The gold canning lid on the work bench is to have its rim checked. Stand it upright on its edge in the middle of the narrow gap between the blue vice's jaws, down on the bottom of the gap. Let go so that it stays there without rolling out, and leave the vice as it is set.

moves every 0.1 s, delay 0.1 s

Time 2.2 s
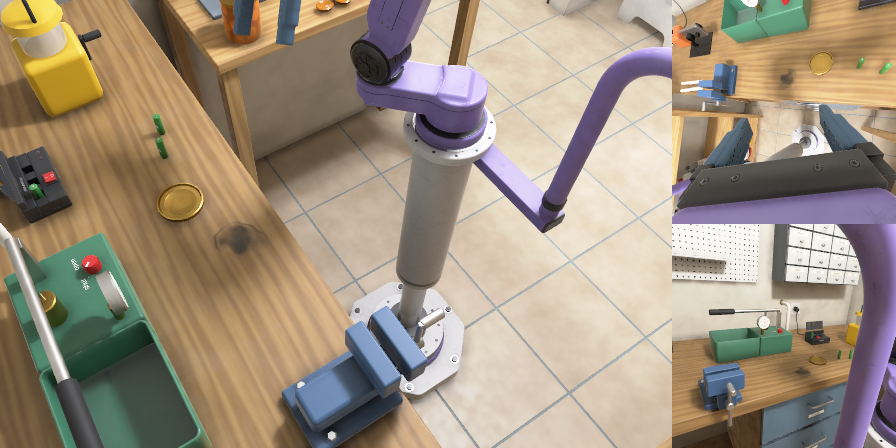C556 R468657443484579441428531562094e530597437

hold
R497501498
R493504495500499501500
R486508492500499503500
R478512488500498504500
R472518484500497506500
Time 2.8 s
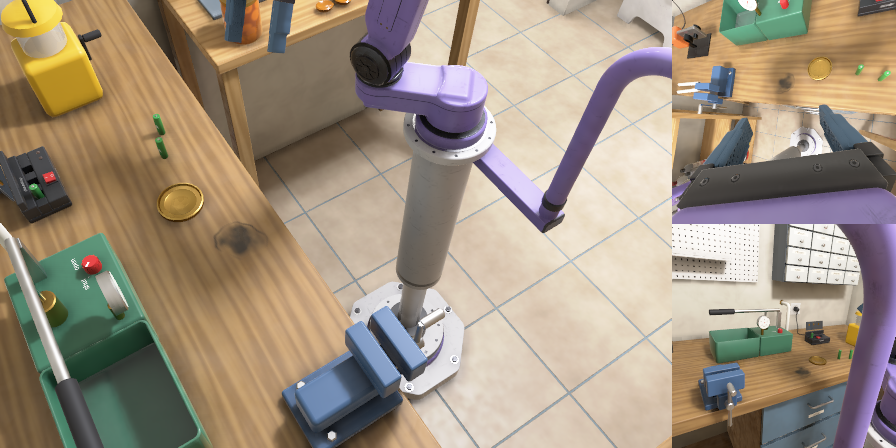C556 R463660440482579441427529561094e528596437

R467524482500497507500
R465528482500498507500
R467532483500498508500
R469535484500497508500
R470538485501497508500
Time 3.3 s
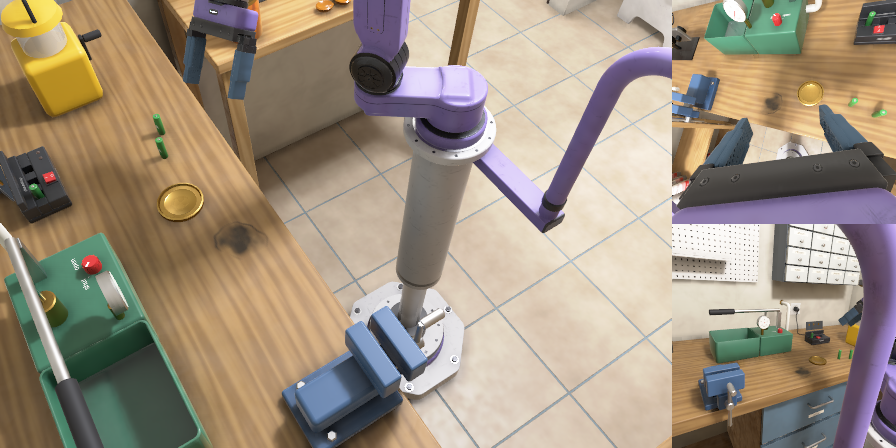C556 R447673431477576440421521557094e513595442

R473540487501498508500
R476541487501498508500
R479542488501498508500
R481544489501497507500
R484542490501498507500
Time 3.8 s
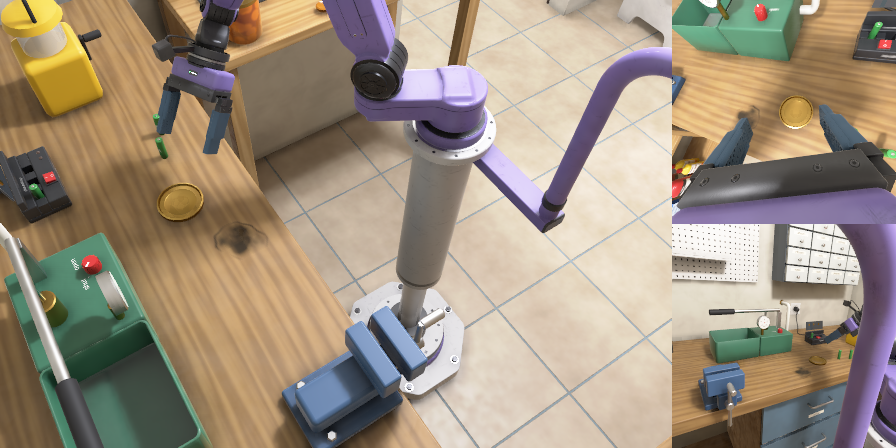C556 R432698423469573439415508553094e489600447

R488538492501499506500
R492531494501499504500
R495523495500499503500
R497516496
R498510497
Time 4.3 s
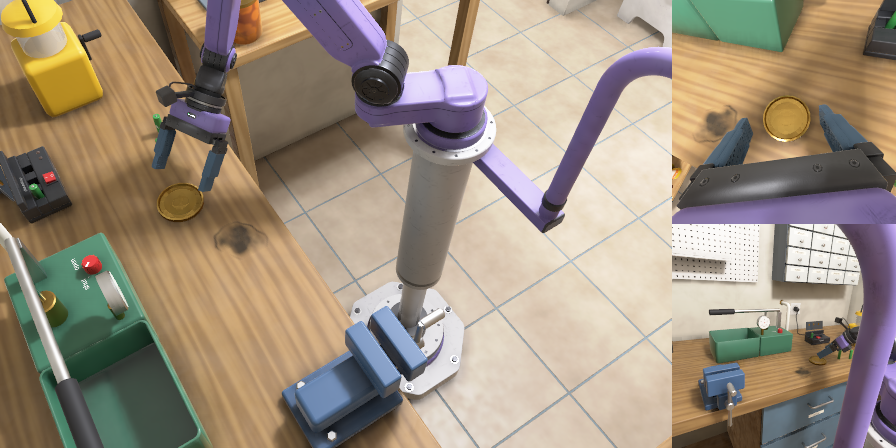C556 R427715419465571438413501550094e470611448

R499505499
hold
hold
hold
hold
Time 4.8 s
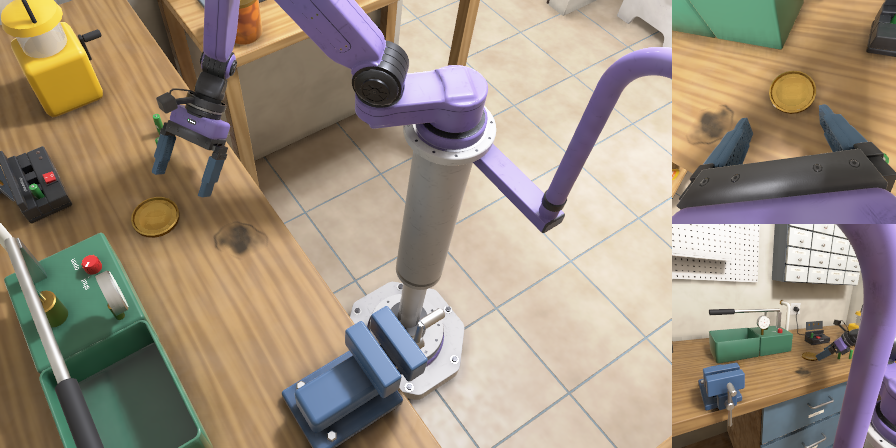C556 R426718418464570439413500550094e467614448

R499500500
R497500498
R494500494
R489500489
R485500486501500500500
R485500486
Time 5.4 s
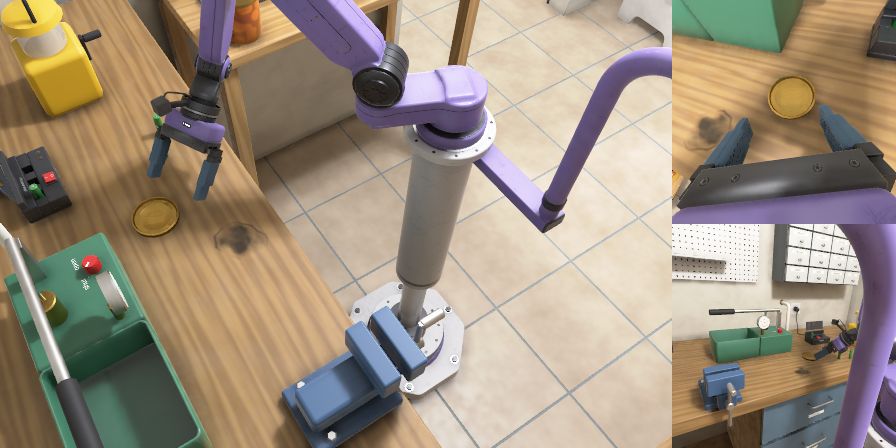C556 R423718416465570439414500550094e466614445

R487500488
R491500492
R494500495
R497500498
hold
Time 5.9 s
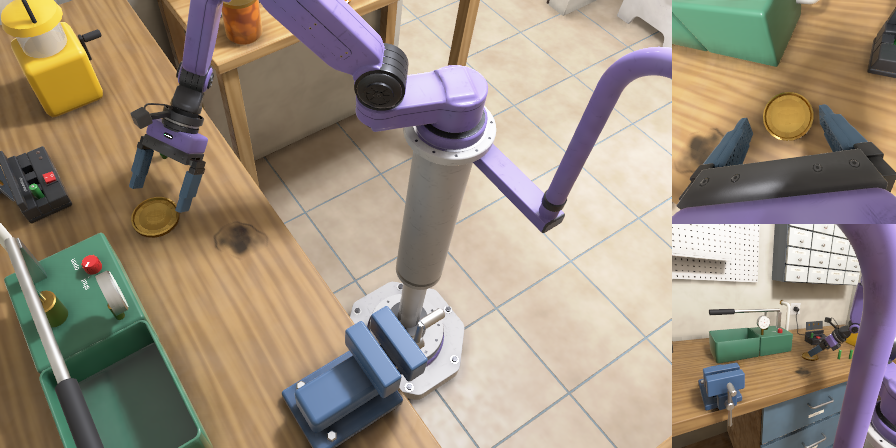C556 R418718410465571439413500550094e464616441

R500500500
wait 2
R500502499
R499504498
R497506496
R497508494
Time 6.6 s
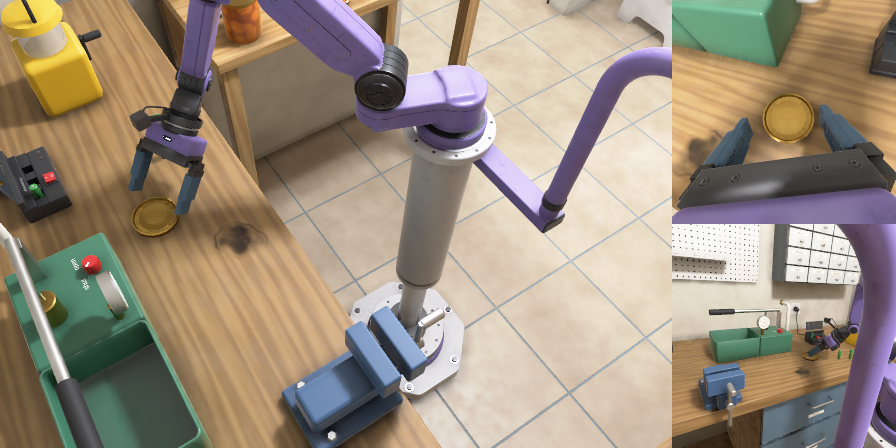C556 R417718409465571439414500550094e464616440

R496509493
R496509493
R497507494
R498505496
R498503497
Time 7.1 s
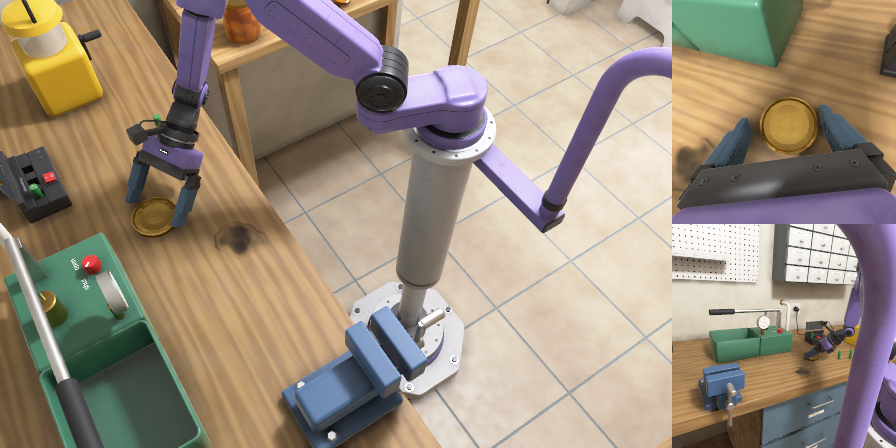C556 R415723406465571439414500550094e460620438

R499502498
hold
hold
R500500501499501500484
hold
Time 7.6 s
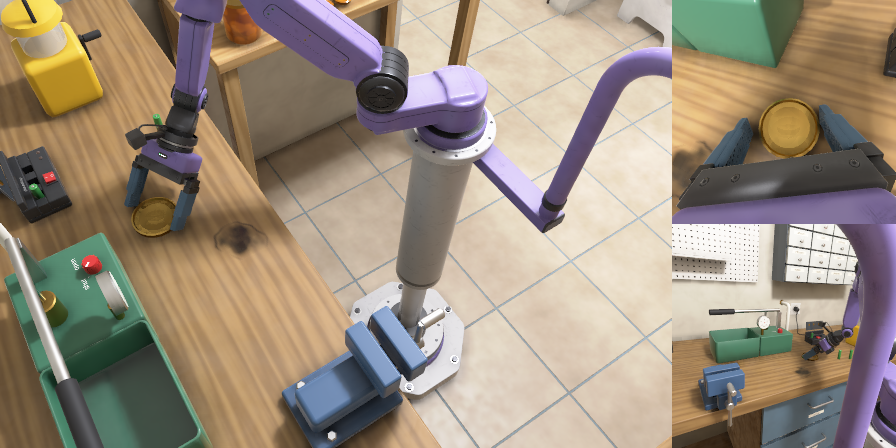C556 R414724405465571439414500550094e460621437

R500500500500500500500
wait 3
R500500500500500500494
hold
hold
R501493499500499500500
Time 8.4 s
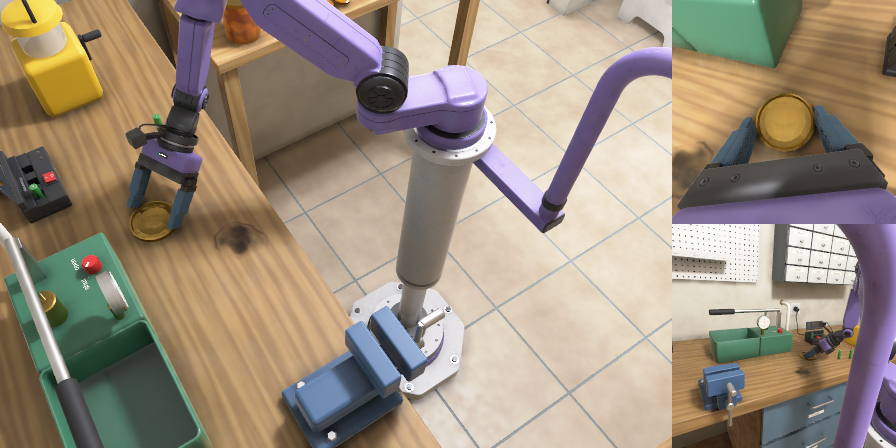C556 R414724405464571439414500551082e459621437

R503486498
R508477495500496500500
R514470490500493500500
R523467484500489500500
R532466478500485500500
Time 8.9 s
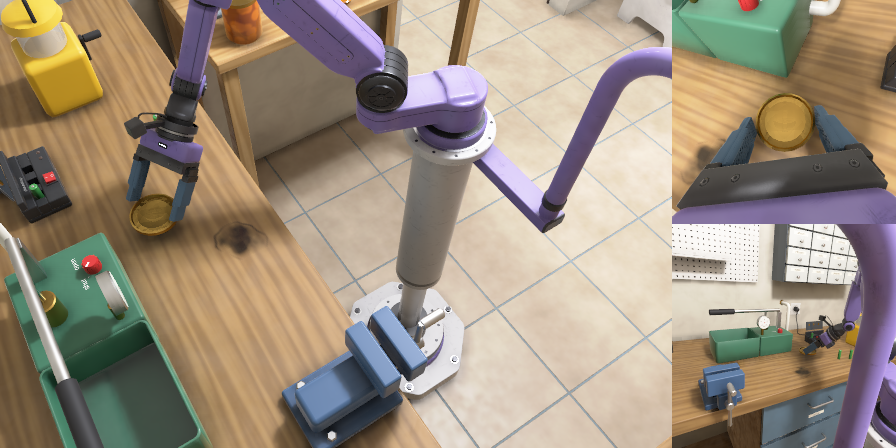C556 R418714402468571437411500545082e466614436

R537469475500483500500
R540474473499483500500
R542477471499482499500
R543479470500482499500
R544482469500482500500
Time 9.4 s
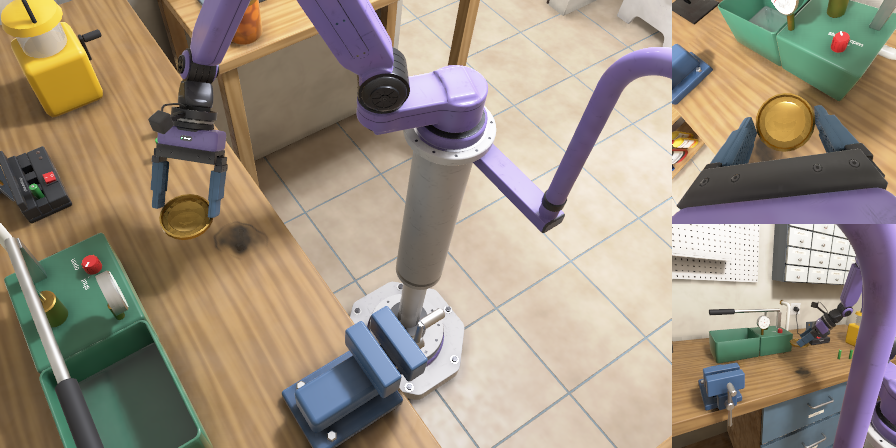C556 R439698389488571430401500516082e483602430

R544485470500483500500
R545487470499483499500
R545489469499483499500
R545490469500484500500
R544492470500485500500
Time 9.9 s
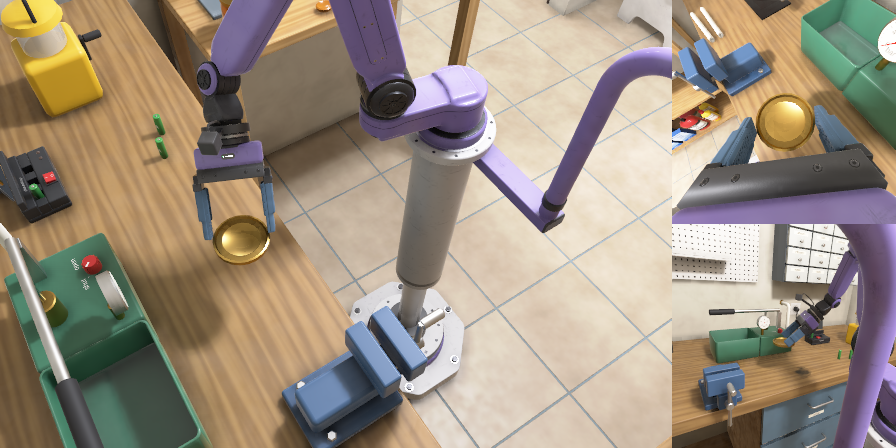C556 R461690373510571430401500486082e498597422

R545495470500485500500
R545496470500486500500
R545498470499487500500
R544501470499488499500
R540504472500491499500
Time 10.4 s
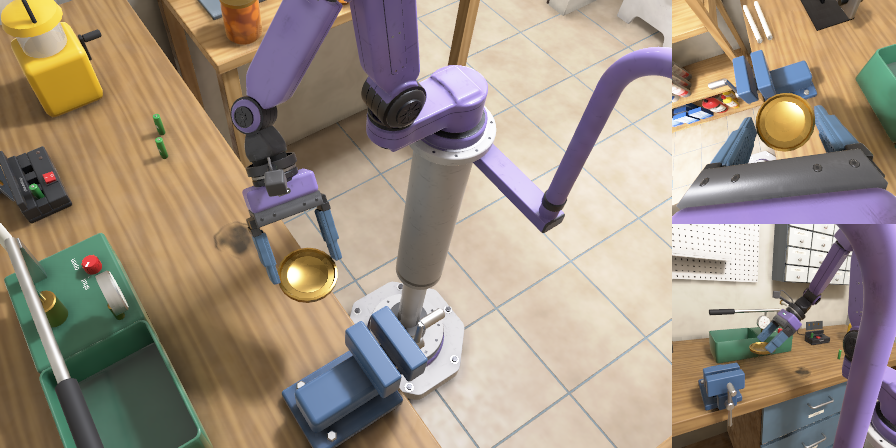C556 R489687355530571436410500457082e509596415

R536507476500494500500
R529509481500496500500
R521510486500498500500
R513509491
R508508495
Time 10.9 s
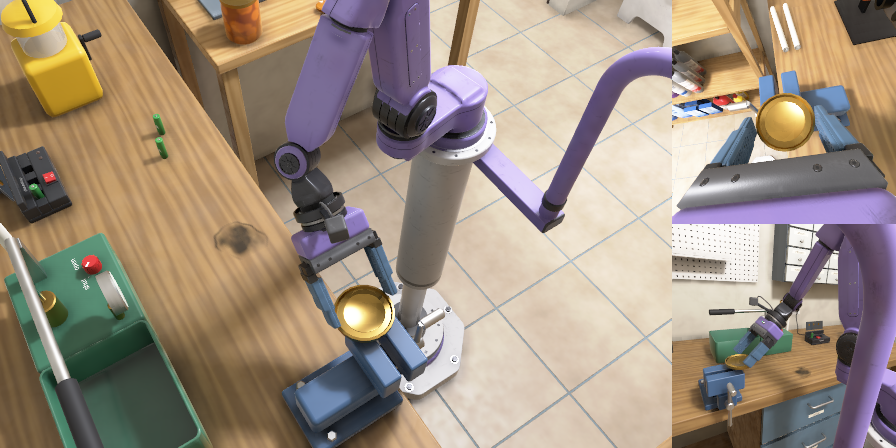C556 R507691342538571440415500447082e513596405

R504506497
R502504498
hold
hold
hold
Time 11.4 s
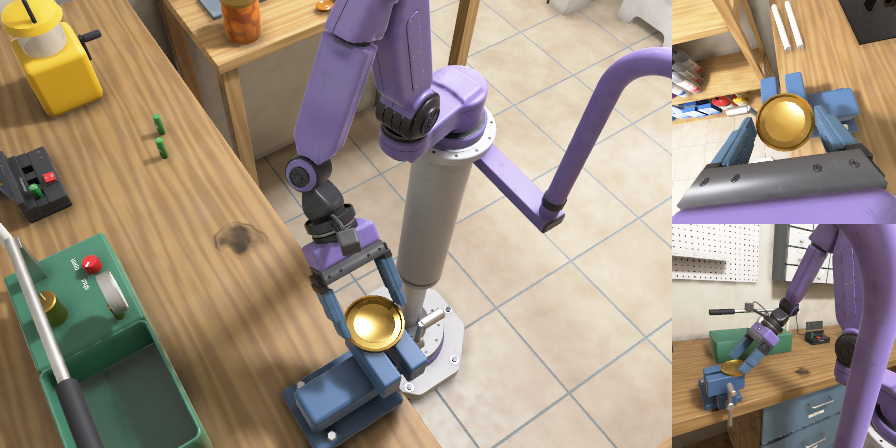C556 R509694341537571440415500447082e512597402

R499500500500500500512
hold
hold
hold
hold
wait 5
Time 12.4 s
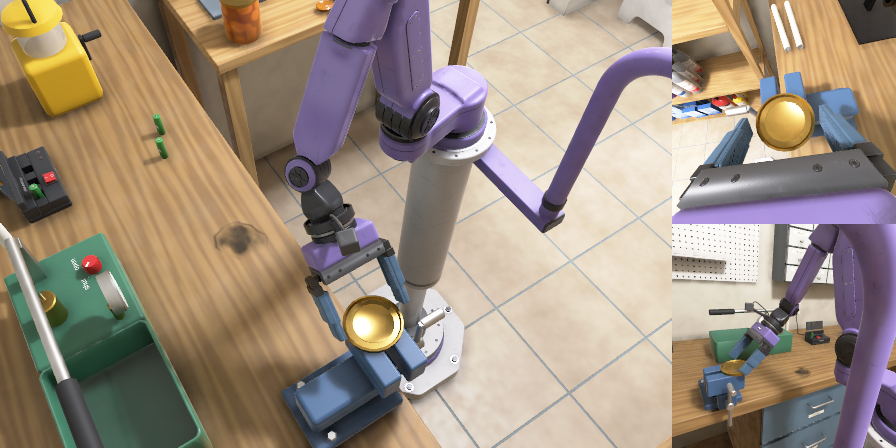C556 R509694341537571440415500447094e512597402

R499500502
R498499505
R496499508497499502500
R494499510493497505500e492500511
R494499509492496506500e487500514
R496500506493497505500e486501513
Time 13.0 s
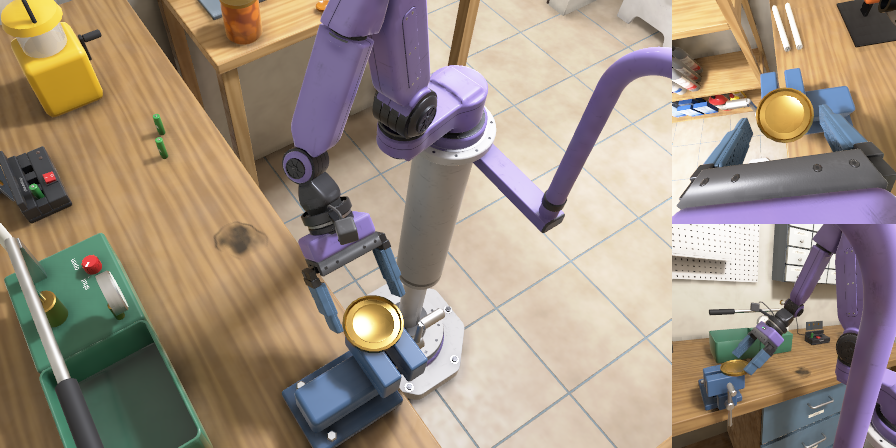C556 R507694344536569437417494445094e511597405

R499501503495497503500e488502511
R500500503496498503500e492502507
R499500503495498503500e495501505
R499500502495498503500e495502504
R500500501495498503500e495502504
